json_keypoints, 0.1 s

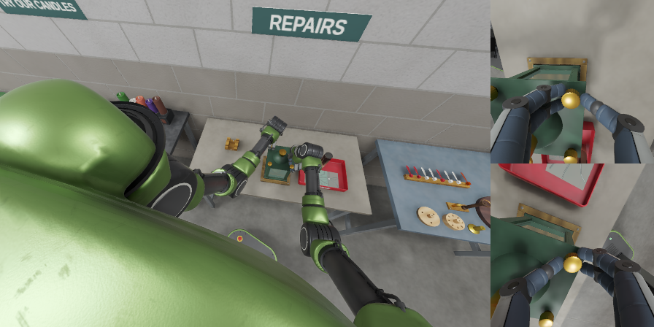R 591 47 202, -5 -6 -100, -64 -77 7, 19, tips 0 -19 145, 12 16 146, -12 17 146. L 656 212 201, -7 -2 -100, 94 32 -7, 19, tips 0 19 145, 12 -17 146, -12 -17 146. Base. Camera 90 37 1018, 40 26 -88, 54 -84 0
{"right": {"points": [596.4, 54.3, 321.3, 603.2, 62.3, 200.2, 578.6, 32.6, 203.0], "thumb": [0.0, -19.3, 145.0], "index": [11.5, 15.8, 145.9], "middle": [-11.5, 17.1, 145.9]}, "left": {"points": [664.1, 215.4, 321.0, 674.3, 218.7, 199.9, 637.8, 206.3, 202.7], "thumb": [0.0, 18.7, 145.1], "index": [11.5, -16.9, 145.8], "middle": [-11.5, -17.2, 146.3]}, "base": [0.0, 0.0, 0.000]}

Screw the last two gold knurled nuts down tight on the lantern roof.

{"right": {"points": [591.2, 56.6, 323.4, 592.3, 69.8, 202.1, 588.7, 25.7, 205.3], "thumb": [0.0, -21.0, 144.9], "index": [11.5, 18.7, 145.9], "middle": [-11.5, 20.0, 145.9]}, "left": {"points": [661.1, 219.7, 323.4, 669.8, 230.4, 202.1, 641.9, 195.2, 205.4], "thumb": [0.0, 22.3, 145.1], "index": [11.5, -19.7, 145.8], "middle": [-11.5, -19.3, 146.2]}, "base": [-0.1, -0.1, 0.000]}
